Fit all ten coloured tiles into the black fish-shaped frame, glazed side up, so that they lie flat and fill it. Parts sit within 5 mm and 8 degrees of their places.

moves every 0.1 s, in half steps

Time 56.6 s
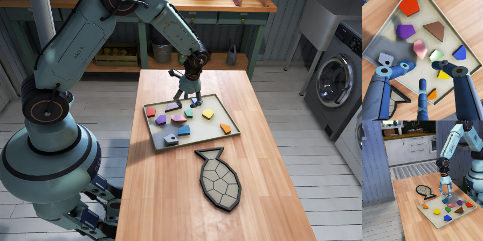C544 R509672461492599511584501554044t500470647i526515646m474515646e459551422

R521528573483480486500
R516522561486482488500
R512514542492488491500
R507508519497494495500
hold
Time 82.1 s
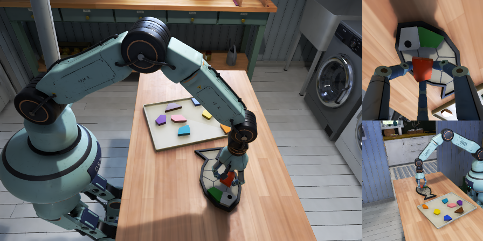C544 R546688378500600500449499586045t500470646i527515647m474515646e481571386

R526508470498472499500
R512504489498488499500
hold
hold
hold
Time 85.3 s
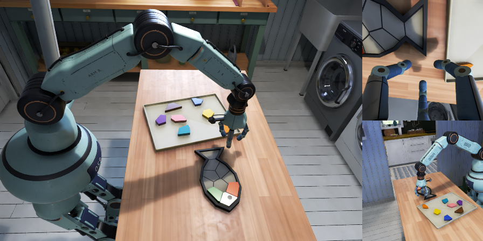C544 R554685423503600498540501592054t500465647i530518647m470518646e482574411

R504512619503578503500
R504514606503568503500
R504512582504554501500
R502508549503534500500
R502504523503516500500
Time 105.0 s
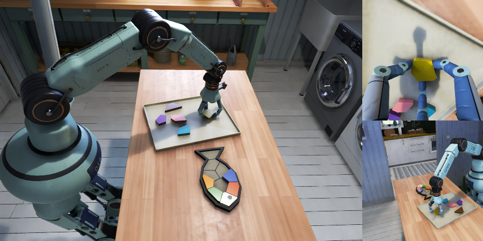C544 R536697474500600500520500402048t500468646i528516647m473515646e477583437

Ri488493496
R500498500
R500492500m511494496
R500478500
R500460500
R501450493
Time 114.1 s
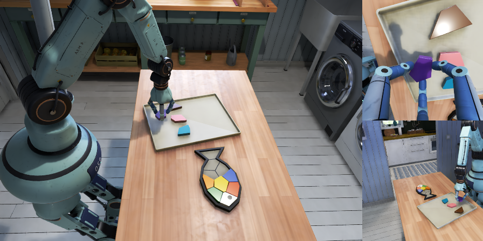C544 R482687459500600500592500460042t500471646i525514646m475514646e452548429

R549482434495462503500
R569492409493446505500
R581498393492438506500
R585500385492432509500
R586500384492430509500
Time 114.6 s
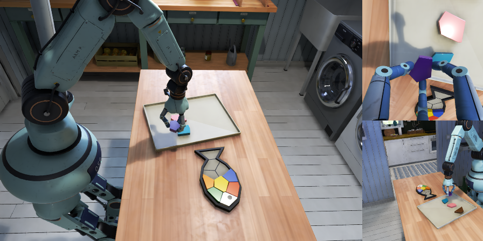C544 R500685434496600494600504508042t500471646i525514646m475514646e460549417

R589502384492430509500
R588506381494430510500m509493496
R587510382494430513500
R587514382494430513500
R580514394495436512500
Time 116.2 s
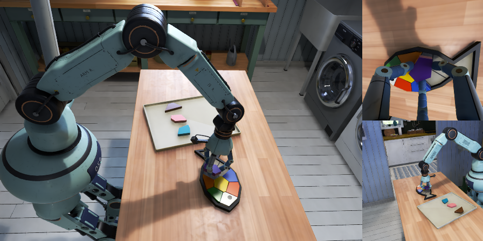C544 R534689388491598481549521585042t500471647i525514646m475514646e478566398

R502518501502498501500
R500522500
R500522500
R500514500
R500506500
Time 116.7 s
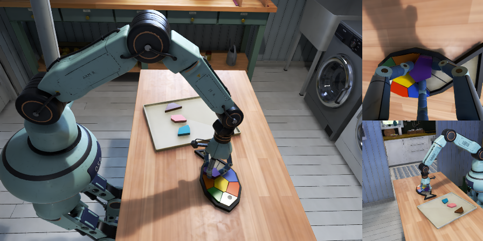C544 R534694388490598481547521586042t500471647i525514646m475514646e481570398

R498502499498502499500
hold
Ri492493497m509492496
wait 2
Rt500505498i496497498m505496498
R500498500t500501500i499500500m500501500
R500494500t500498500i502501500m498501500
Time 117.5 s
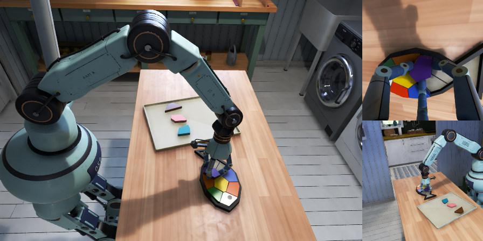C544 R534695388491598481548521585043t500470647i526514646m474514646e481570398

R500490500t500496500i503502500m496502500
R500478500t500496500i503502500
R499466502
R495460509502498501500i502501500m499501500
R490464521503496500500m499501500
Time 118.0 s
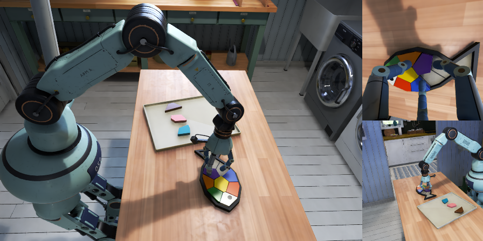C544 R533688389491598481548521585052t500466647i529517646m471516646e478565399

R478478547506494500500i501501500
R465490575508490499500
R456496594510486498500
R450500605511484496500
R449502609514486496500
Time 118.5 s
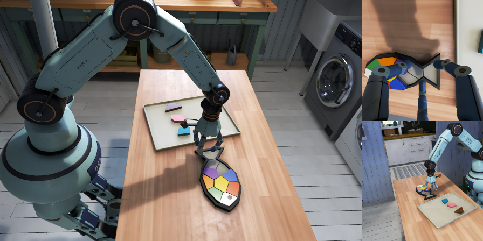C544 R524685409495599487539514591053t500465647i530517646m470517646e471558407

R449506609513486498500
R448510608511484496500
R450514605511484496500
R456512591511486496500
R465512572510490498500
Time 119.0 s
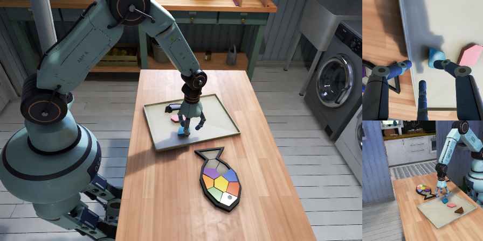C544 R511687438500600497526503597053t500465647i530517646m470517646e465554418

R481508544507494498500
R490504521
hold
hold
R500500500
hold
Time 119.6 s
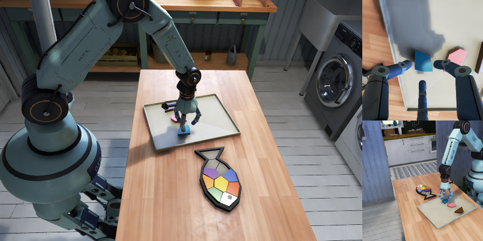C544 R508688444501600500524500597053t500465647i530517646m470517646e464554421

hold
R500504500
R501508498
R501518498
R500528500502498501500
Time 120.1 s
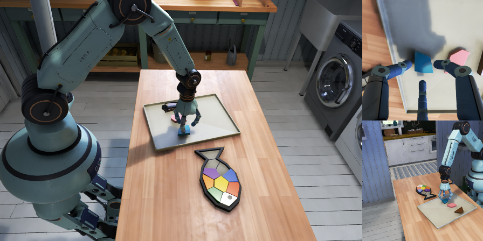C544 R508690444501600500523500597053t500465647i530517646m470517646e465556421

R500534500
R500532500500500500500
R500524500
R500512500
R500504500
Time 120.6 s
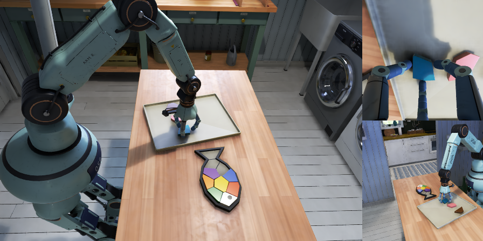C544 R508697444500600500523500597053t500465647i530517646m470517646e469560423

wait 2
Rt500505500i496498500m504498500
hold
Rt500506500i496498500m504498500
Rt500501500i501500500m504498500
Rt500501499i500499500m501500500
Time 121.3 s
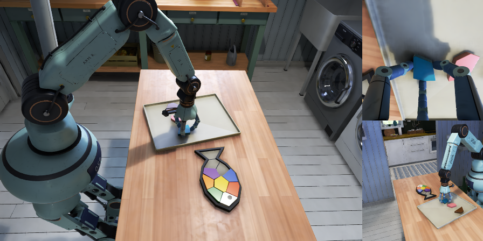C544 R508697444500600500523500597046t500470647i528517647m474515647e469560423

Rt500505499i495496499m504498499
Rt500509497i490494497m507495497
Rt500510497i487493496m510493496
R500498500i488493496m510494496
R500492500
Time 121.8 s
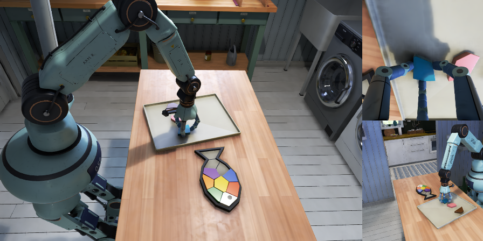C544 R508697444500600500523500597043t500471647i526516646m474514646e469560423

R500478500
R500460500
R503450497
R508452488498496499500
R522462468496490499500
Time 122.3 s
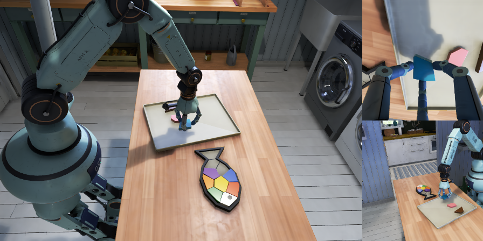C544 R509687443501600500522500598043t500471647i526516646m474514646e464554420

R540480444494482498500
R556492422493476496500
R567498410493472496500i490492496m510496497
R569502407490470497500
R570506402488468495500
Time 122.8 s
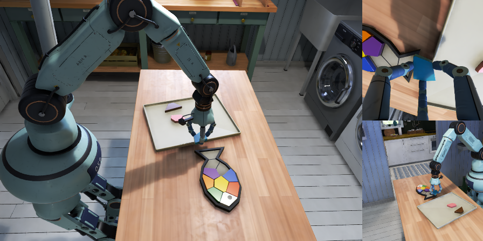C544 R524685422504600494499506600043t500471647i526516646m475515646e468555411

R572508401488468495500
R572512401490468497500
R564512413490472497500
R554512425490476497500
R540510447491482498500
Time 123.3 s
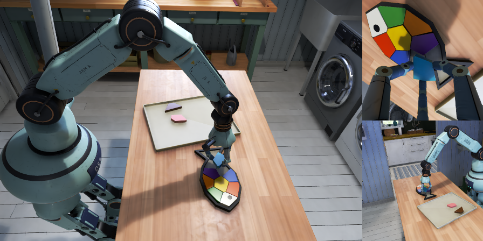C544 R542688396509599486471516594043t500471647i527516646m475515646e476563401

R522506471
R508504491498496499500
R501500498
hold
hold
hold
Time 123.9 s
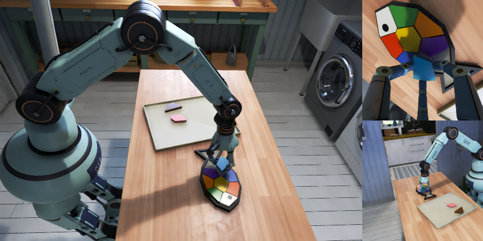C544 R544689393510598485468517593043t500471647i527516646m475515646e477565400

R502502501500502500500
R502504501
R502512501498502499500
R500520500
R500522500
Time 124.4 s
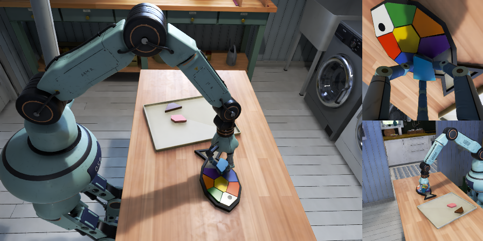C544 R544692394510598484470518594043t500471647i527516646m475515646e478566400

R500520500
R500514500
R500508500
hold
hold
hold
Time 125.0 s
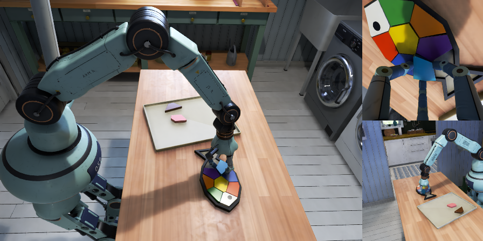C544 R544694394510598484470518594043t500471647i527516646m475515646e480568400

Rt500504499i494496498m505497499
R500498500t500501500i499500500m501500500
R500496500t500498500i502501500m498501500
R500490500t500496500i503502500m497502500
R500478500t500493500i505502500m495503500
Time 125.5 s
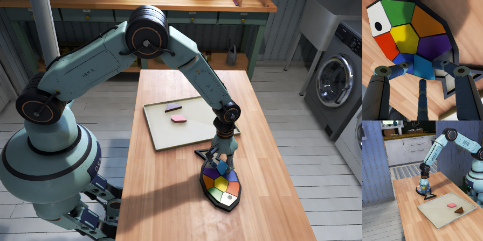C544 R544693394510598484470518594049t500468647i529518647m473516646e479568400

R499466502i503501500
R492460509502500501500t500497500
R485464521502498501500
R468478549503494503500
R449492578505492504500
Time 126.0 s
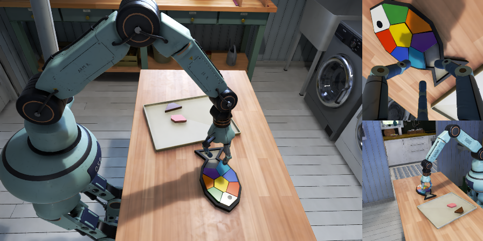C544 R539685401510599487467516593057t500464647i532518647m469518647e474561402

R435498597505490507500
R429498608506488508500
R426500611508486506500
R425500612508486506500
R425504612508488506500
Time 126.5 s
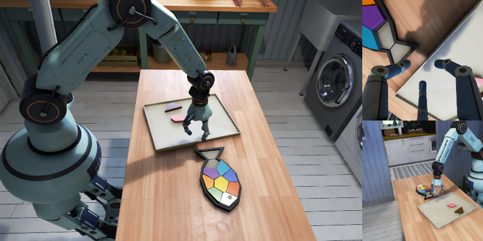C544 R522685428506599492457510590057t500464647i532518647m469518647e467555414

R425506615508488506500
R424510614508486506500
R428514609508486506500
R438514594508490506500
R448512576506492505500
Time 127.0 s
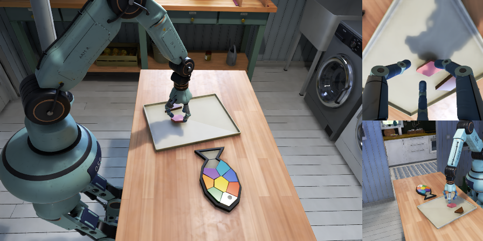C544 R501688459501600499446502584057t500464647i532518647m469518647e461554428

R468508546503494503500
R486504522
R496502507
R499502502502500501500
hold
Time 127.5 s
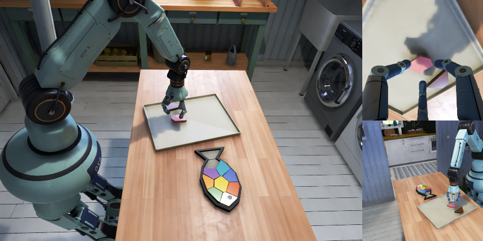C544 R498689464500600500444501583057t500464647i532518647m469518647e459555432

hold
R501502498
R501508498
R500518500
R502528501
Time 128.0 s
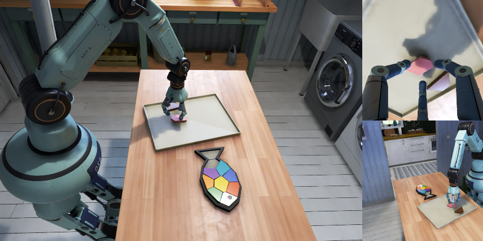C544 R498691464500600500444500583057t500464647i532518647m469518647e460556432

R502534501
R500532500
R500522500
R500512500
hold
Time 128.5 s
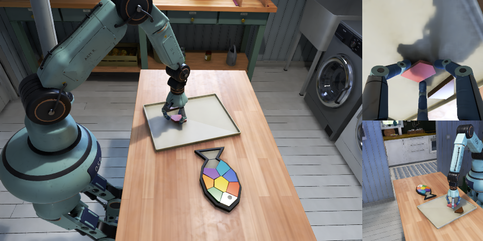C544 R499697464500600500444500583057t500464647i532518647m469518647e464561434

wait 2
Rt500506500i495497500m504497500
hold
Rt500506500i495497500m504497500
Rt500501500i499499500m501500500
Rt500504498i495497498m505497498
Rt500508497i491494496m509495497
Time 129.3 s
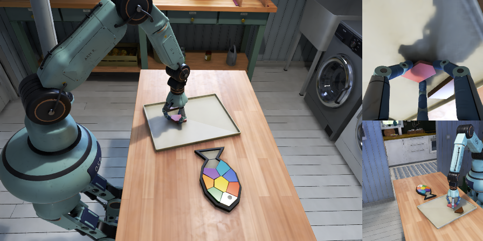C544 R499697464500600500444500583049t500468647i528516647m472516647e464561434

Rt500510497i488493496m511493496
hold
R500498500
R500492500
R498478499
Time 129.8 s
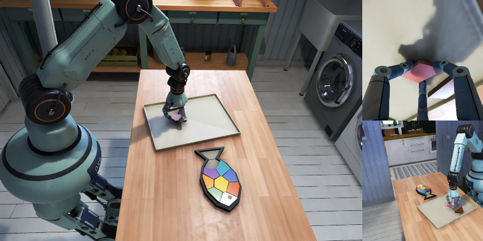C544 R499697464500600500444500583046t500469647i526516646m473516646e463560434

R498460499
R501450496500504500500
R508450491500510500500
R518462473498526499500
R529480451497548497500
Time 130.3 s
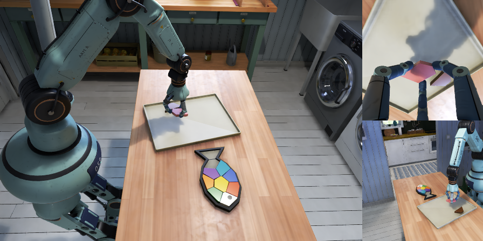C544 R500685461501600499453501588046t500469647i526516646m473516646e459553429

R540494432495568496500
R549498421495582496500
R553498416495586493500
R551500415494588492500
R551500412495590490500
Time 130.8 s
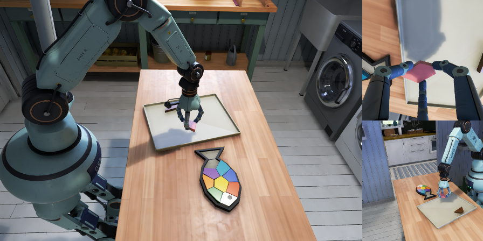C544 R513685440503600494525505597046t500469647i526516646m473516646e463553420

R551500415496588489500
R551502415496586489500
R551504415496586489500
R551508415496586486500i491493496
R551512415497588485500
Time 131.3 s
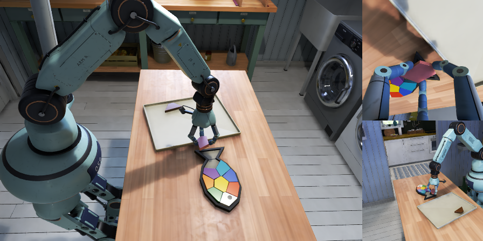C544 R527686416506599488588501548046t500469647i526516646m473516646e469557410

R545514423499580486500
R537512435499566486500
R526510454499548489500
R515506476498526493500
R506502492500510497500
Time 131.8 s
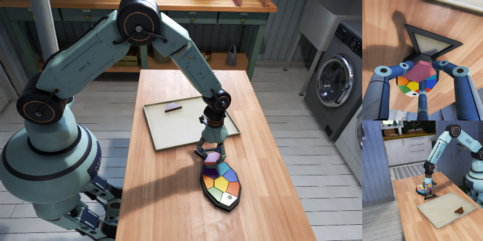C544 R535689401508598483600491496046t500469647i527516646m473516646e474561404

R501500498
hold
hold
hold
R499502502
R499506502498500499500
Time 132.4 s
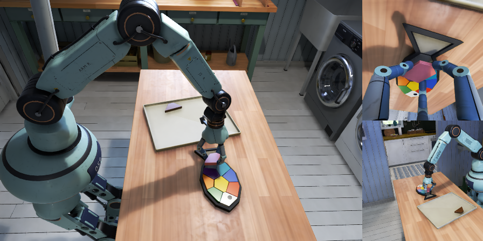C544 R535689401508598484599491495046t500469647i527516646m473516646e474561404

R500512500
R500518500
R500522500
R500522500
R500516500
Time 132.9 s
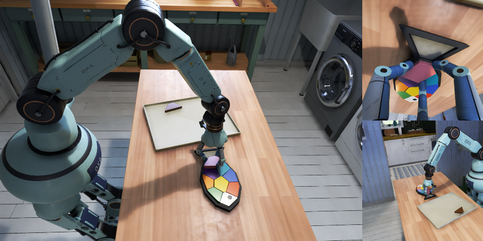C544 R535694401509598483599490495046t500469647i527516646m473516646e477564405

R500506500
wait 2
Rt500505499i495496499m505496499
Rt500499500i499500500m500499500
R500498500t500498500i502501500m498501500
R500492500t500496500i503502500m497502500
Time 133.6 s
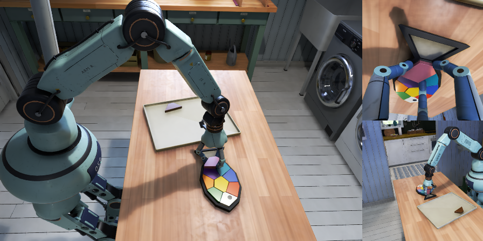C544 R535694401508598483599491495048t500468647i527516646m472516647e477565405

R500478500
R499464502t500498500m499501500
R495460509i501500500m499500500
R489464522502500501500t500499500i501500500
R474478552503500503500
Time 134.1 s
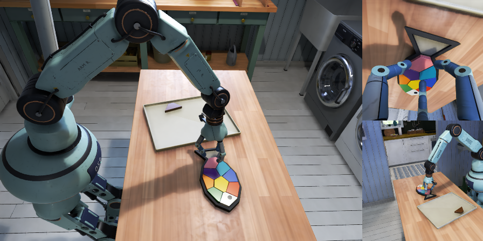C544 R534686403509598483599491495054t500465647i530518646m469518647e472559405

R461490580506502502500
R448496601506502502500
R443498609507502504500
R441500615507502504500
R441502615507502504500
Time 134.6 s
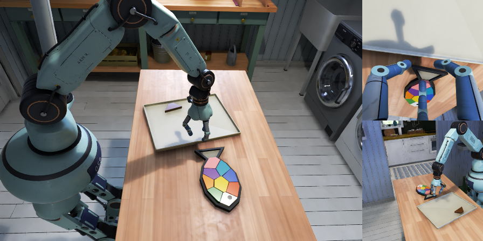C544 R522685427506599488599493493055t500464647i531518646m469518647e466555417

R441500615507502504500
R441500612509502505500
R439504614509504505500
R441506615507504504500
R442510614507502504500
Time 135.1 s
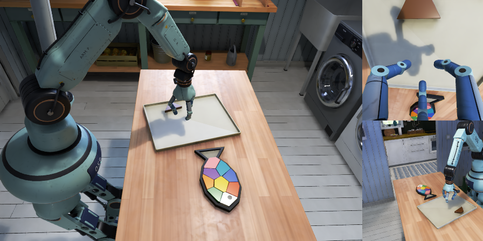C544 R505685461503600494599496490055t500464647i531518646m469518647e460555431

R444514612509502505500
R450514599507502504500
R459512578506502502500
R475508547
R490504521504500501500
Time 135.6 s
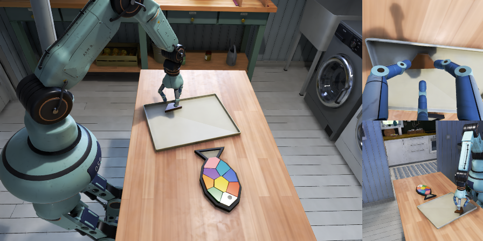C544 R493688485501600499599499488055t500464647i531518646m469518647e456560443

R498502506
hold
hold
hold
R500502500t500503499i497498499m503498499
R500508500t500506498i493496498m508496498
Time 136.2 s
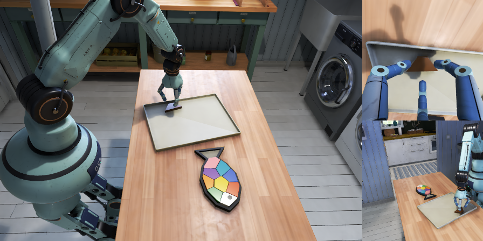C544 R493689485500600500599500488054t500465646i530517646m470517646e456560443

R500518500t500502500i498499500m502499500
R501528498t500504500i495497499m505497499
R500534500t500498501i503501501m497502501
R500534500
R500522500i503502501
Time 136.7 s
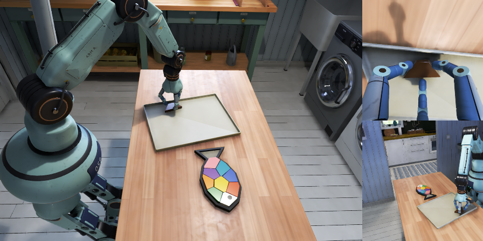C544 R493696485500600500599500488048t500467646i528515646m473516646e459564445

R500512500
hold
hold
hold
Rt500504500i496498500m504498500
hold
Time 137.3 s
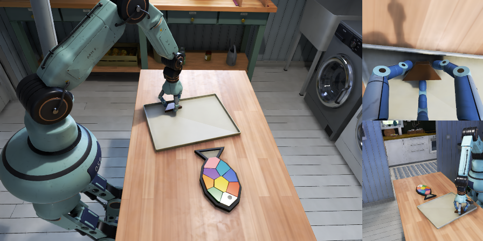C544 R493697485500600500599500488049t500467646i528516646m472516646e459565446

Rt500505500i496498500m504498500
Rt500505500i499499500m504498500
Rt500502499i497498499m503498499
Rt500505498i492495497m507495497
Rt500508497i488493495m511493495
hold
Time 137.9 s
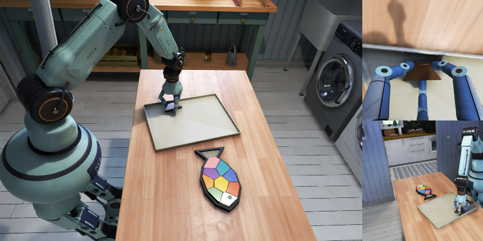C544 R493697485500600500599500488042t500471646i525514646m475514646e459565446

R500496500m510494496
R500492500
R500478500
R500460500
R503450497500496500500
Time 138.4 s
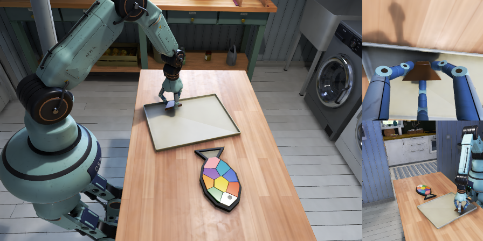C544 R493693485501600500599500488041t500471646i525514646m475514646e458562444

R505450491499490502500
R514462475499474502500
R525480455500450500500
R536492439500430500500
R543498429500420500500
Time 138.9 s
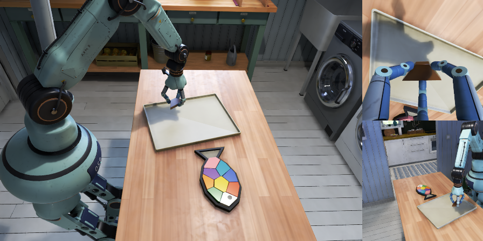C544 R498684476500600500597500523041t500471646i525514646m475514646e457556437

R545500423500414500500
R545500420498410499500
R545500420498410499500
R545500420500410500500i490495497
R546500421500410500500
